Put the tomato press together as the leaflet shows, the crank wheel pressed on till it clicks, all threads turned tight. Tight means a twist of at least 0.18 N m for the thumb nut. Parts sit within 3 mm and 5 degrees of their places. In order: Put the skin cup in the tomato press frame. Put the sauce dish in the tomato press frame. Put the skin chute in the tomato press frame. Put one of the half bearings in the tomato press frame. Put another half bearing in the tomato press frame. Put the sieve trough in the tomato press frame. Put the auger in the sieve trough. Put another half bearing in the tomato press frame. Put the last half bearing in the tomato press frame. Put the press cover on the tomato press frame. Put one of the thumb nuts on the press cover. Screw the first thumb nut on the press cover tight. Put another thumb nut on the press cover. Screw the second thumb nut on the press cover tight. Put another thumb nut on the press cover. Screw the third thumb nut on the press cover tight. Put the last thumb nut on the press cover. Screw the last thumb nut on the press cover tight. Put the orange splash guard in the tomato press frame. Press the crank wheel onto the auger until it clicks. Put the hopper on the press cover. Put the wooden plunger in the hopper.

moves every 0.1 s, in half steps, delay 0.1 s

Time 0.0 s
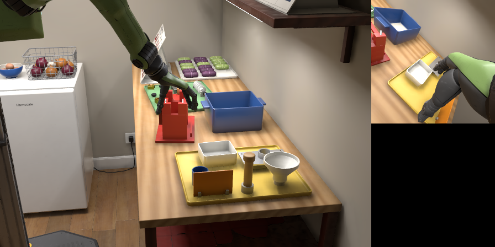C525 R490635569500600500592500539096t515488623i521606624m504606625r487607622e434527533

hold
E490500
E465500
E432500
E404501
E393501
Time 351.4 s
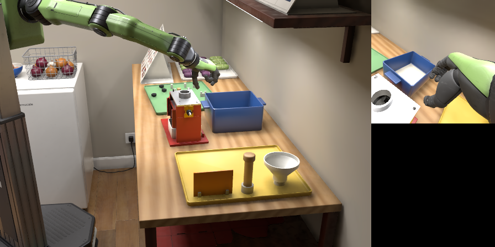C525 R517629627503595532589483543044t515518624i524576625m506577625r490540566e429571621

R525470486505508482500
R535504485502514474500
R537532485500518472500
R537544491500522470500
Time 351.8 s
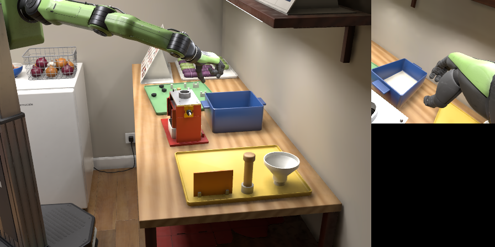C525 R525629624524592532588466533044t515518624i524576625m506577625r490540566e427574619

R536548497498524470500
R536550505496528474500
R533552511496530478500
R530554522496532480500
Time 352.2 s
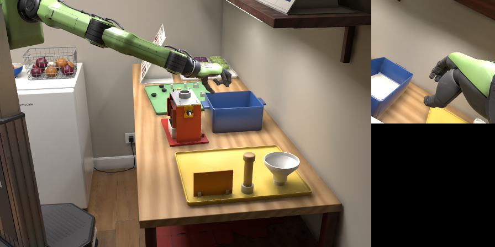C525 R532638624544587524586452518044t515518624i524576625m506577625r490540566e424585616

R525556536493534483500
R520554554493534489500
R515550569492534495500
R505544587492532501500
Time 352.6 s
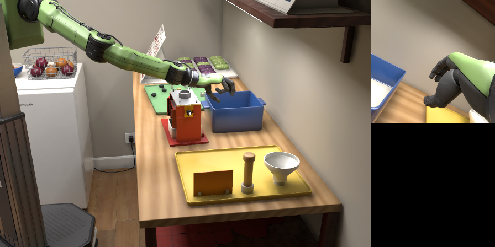C525 R537649634554583508584445500044t515518624i524576625m506577625r490540566e422599621

R498536600493530508500
R492524606495524514500
R486512607495518516500
R478500607497514518500
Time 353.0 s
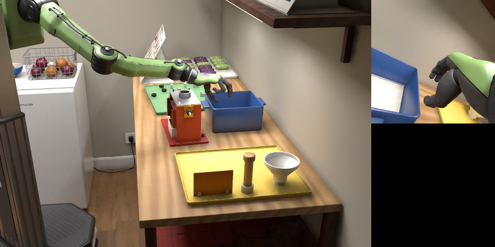C525 R535655658546589494587454486044t515518624i524576625m506577625r490540566e423612634

R474492604496510520500
R470486604496506520500
R468480604498502520500
R464472599498500520500
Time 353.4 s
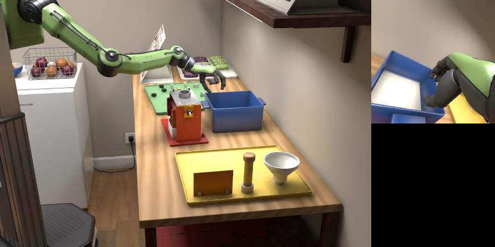C525 R529653677534593491592465483044t515518624i524576625m506577625r490540566e425618648

R462466595498498520500
R459460593498496520500
R455458591498494520500
R453456589500492520500
